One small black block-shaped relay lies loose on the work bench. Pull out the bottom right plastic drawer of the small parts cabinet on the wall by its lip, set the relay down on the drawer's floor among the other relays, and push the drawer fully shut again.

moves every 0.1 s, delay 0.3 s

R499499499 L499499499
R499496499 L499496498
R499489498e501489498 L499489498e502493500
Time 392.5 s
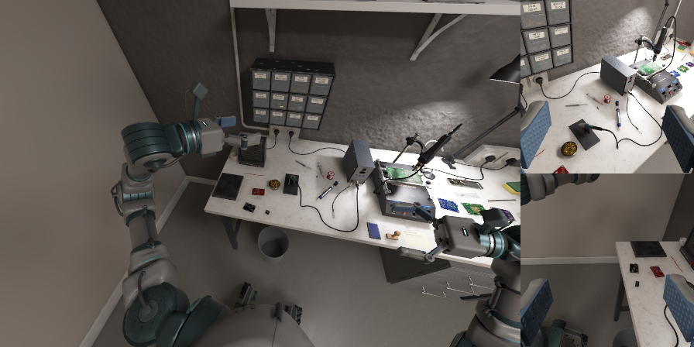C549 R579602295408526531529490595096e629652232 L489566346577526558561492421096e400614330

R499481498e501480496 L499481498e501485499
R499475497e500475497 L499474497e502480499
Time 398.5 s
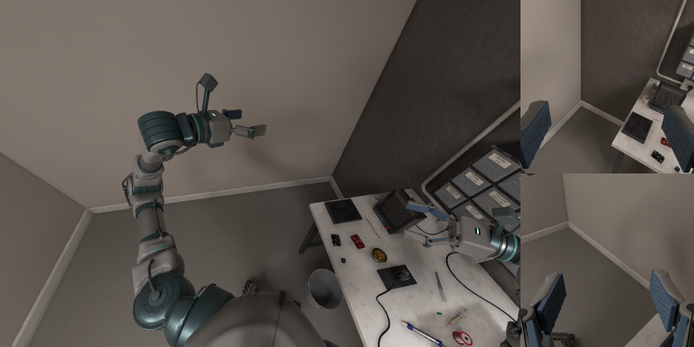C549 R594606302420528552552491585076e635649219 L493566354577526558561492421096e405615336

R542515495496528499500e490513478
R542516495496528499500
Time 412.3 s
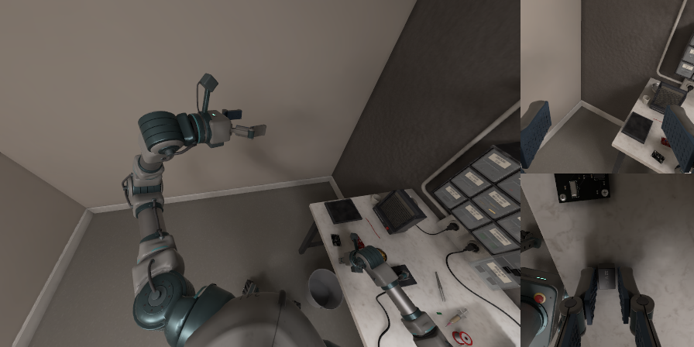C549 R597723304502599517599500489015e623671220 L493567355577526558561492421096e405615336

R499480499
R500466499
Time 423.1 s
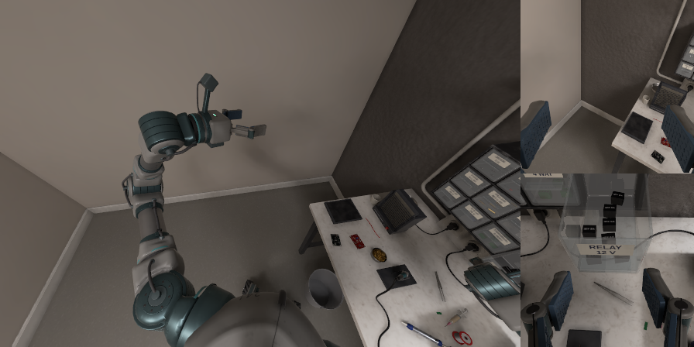C549 R679659278578561515520499402073e635615190 L493566355577526558561492421096e404615337

R504501500
hold
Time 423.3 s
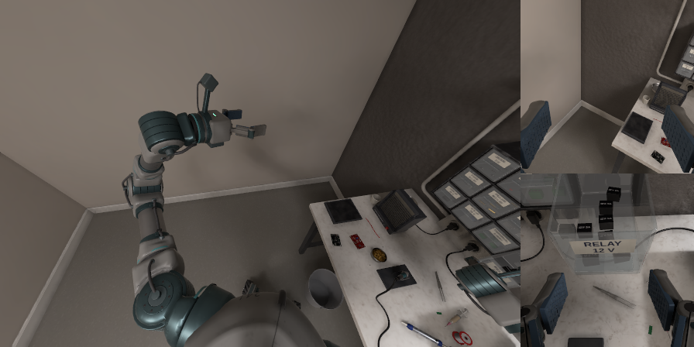C549 R682663278580559514517500401074e636617192 L493566355577526558561492421096e404615337

hold
R499497499
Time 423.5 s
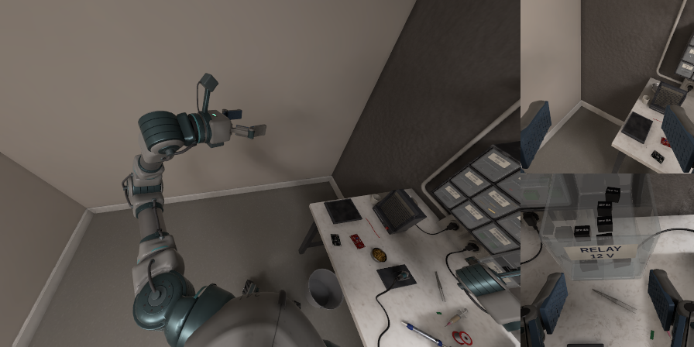C549 R684664278580559513517500401074e636618192 L493566355577526558561492421096e404615337

hold
hold
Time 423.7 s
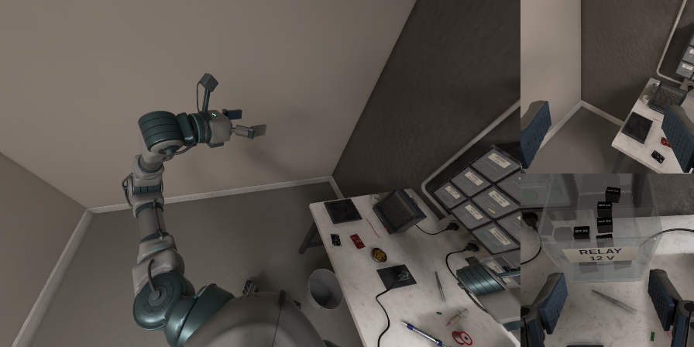C549 R684665278580559513517500401074e636618192 L493566355577526558561492421096e404615337

hold
R499497500
hold
R499498499
hold
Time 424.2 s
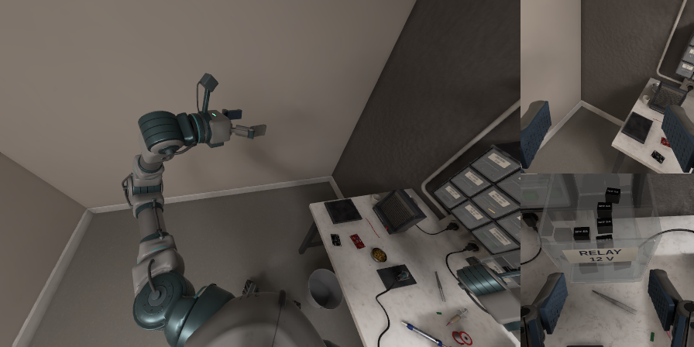C549 R684665278580559514517500401074e636618192 L493566355577526558561492421096e404615337

hold
R498498499500500500476
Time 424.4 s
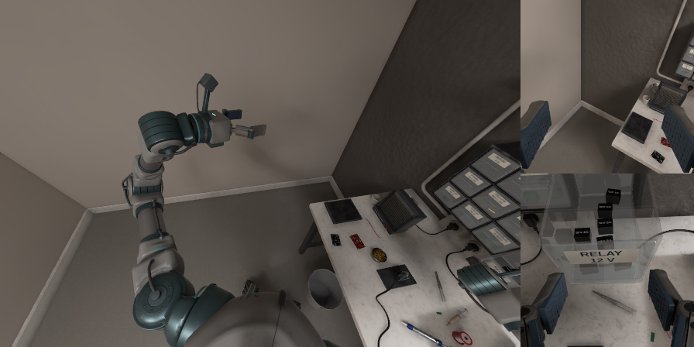C549 R685664279580559514517500401074e636618192 L493566355577526558561492421096e404615337

hold
R499498500
hold
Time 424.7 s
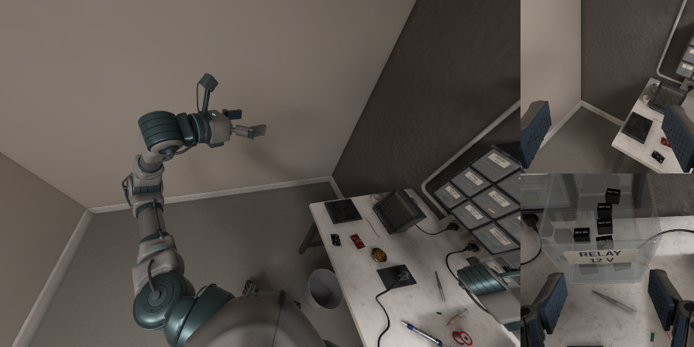C549 R685664278580559514517500401074e636618192 L493566355577526558561492421096e404615337

hold
hold
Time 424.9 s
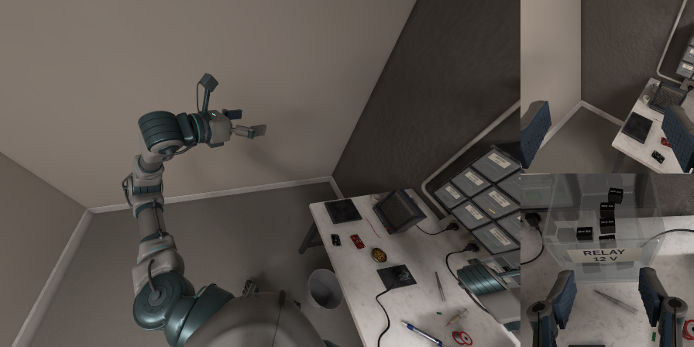C549 R684664279579559514517500402058e636618192 L493566355577526558561492421096e404615337

R505499497
R514499499
R524499500
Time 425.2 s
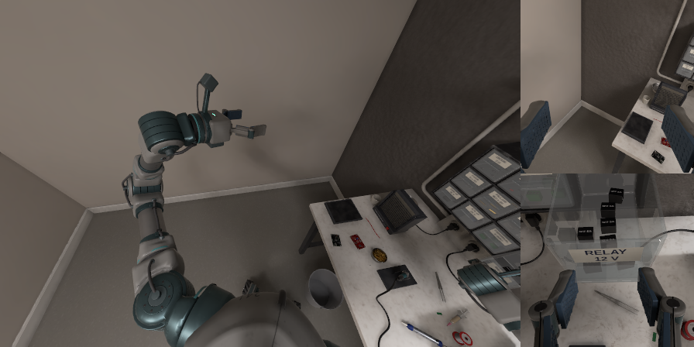C549 R685664279579559514517500402056e636618192 L493567355577526558561492421096e404615336

R533499502
R537499503
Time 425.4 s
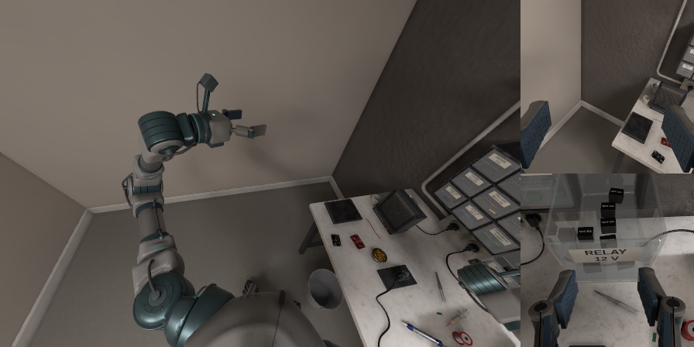C549 R685664279579559514517500402056e636619192 L493566355577526558561492421096e405615336

R538498503500501499500
R535498503
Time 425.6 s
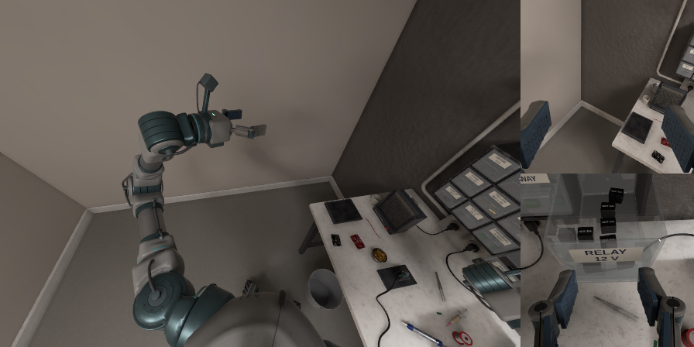C549 R690664280579559514517500402056e637620193 L493566355577526558561492421096e405615336

R531498502
R524498501
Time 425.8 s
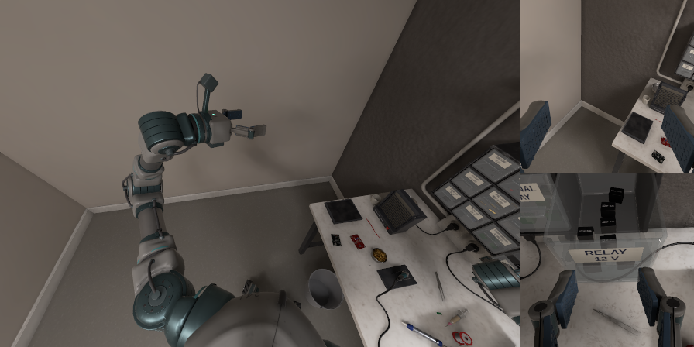C549 R698664281579560514518500402056e637622195 L493566355577526558561492421096e405615336

R516498500
R511498499
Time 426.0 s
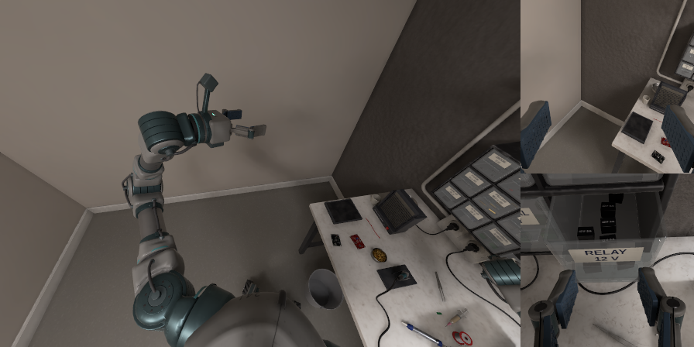C549 R706664282579560514518500402056e638625198 L493566355577526558561492421096e404615336

R509498499
R506498499
